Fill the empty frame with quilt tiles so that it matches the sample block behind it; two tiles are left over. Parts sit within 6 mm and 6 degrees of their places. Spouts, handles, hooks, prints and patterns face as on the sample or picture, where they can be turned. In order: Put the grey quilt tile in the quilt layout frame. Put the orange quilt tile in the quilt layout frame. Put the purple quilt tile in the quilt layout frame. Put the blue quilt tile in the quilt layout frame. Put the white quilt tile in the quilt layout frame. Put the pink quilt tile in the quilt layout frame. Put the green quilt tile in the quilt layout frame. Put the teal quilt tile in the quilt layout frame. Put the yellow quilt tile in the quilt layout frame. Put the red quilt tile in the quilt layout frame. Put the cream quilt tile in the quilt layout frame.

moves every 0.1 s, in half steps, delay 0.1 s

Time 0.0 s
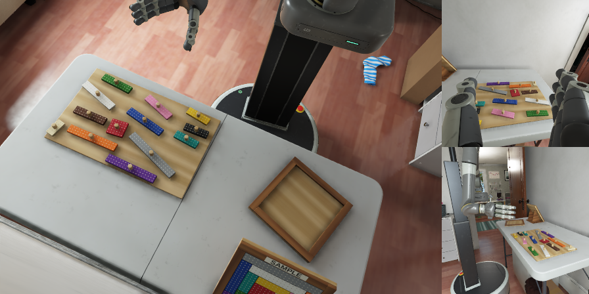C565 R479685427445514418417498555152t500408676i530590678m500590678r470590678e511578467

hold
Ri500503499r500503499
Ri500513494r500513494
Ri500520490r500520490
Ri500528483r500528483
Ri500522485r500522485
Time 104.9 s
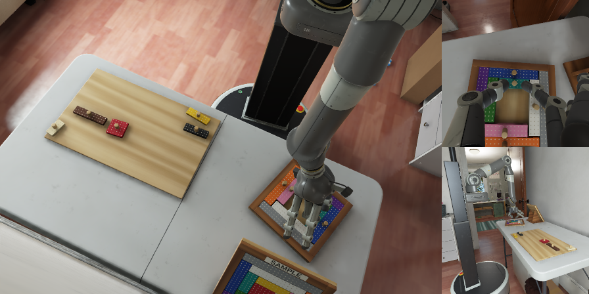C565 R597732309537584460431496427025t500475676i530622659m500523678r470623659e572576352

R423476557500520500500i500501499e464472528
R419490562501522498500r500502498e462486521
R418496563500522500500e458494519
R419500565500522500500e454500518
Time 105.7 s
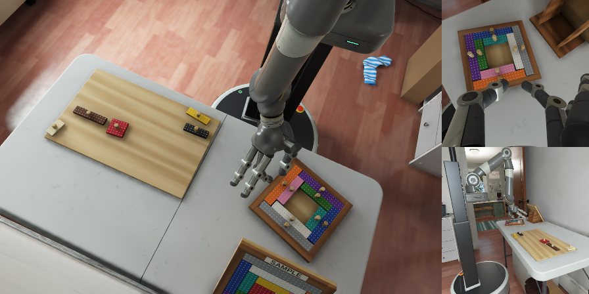C565 R563725335522584450412495454025t500475676i530625657m500523678r470623659e554569363

R426502569500526500500e447506528
R427502571500524500500e444508531
R429500572500526500500e445506534
R429500572502526501500e447506538
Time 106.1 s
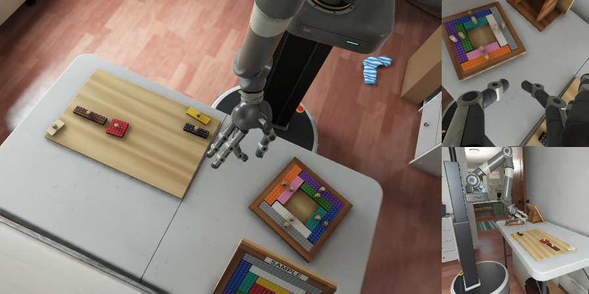C565 R546725351512583446404495472025t500475676i530625657m500523678r470623659e542570370

R431502576502524501500e447508541
R434500575500524500500e451510543
R433500577500524500500e451510546
R434502578500522500500e451510549
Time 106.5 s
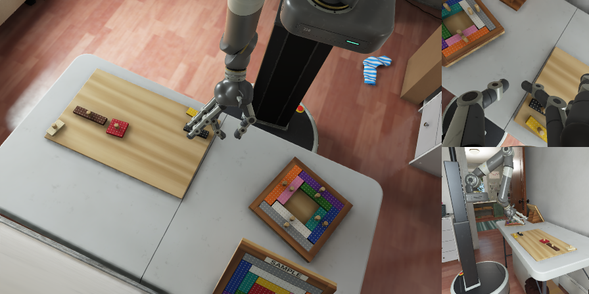C565 R530725368501584445401495491025t500475676i530625657m500523678r470623659e530572379

R435506577500522500500e453512550
R437512575502522501500e454520548
R441518573502520501500e455526544
R453530557500514500500e458536533
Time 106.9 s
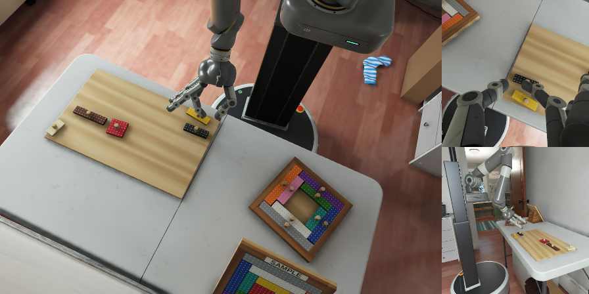C565 R515727385492584446400495508025t500475676i530625657m500523678r470623659e519575390

R471538536500508500500e464544521
R486532515e477536508
R496522505502502501500e488524499
R500514500
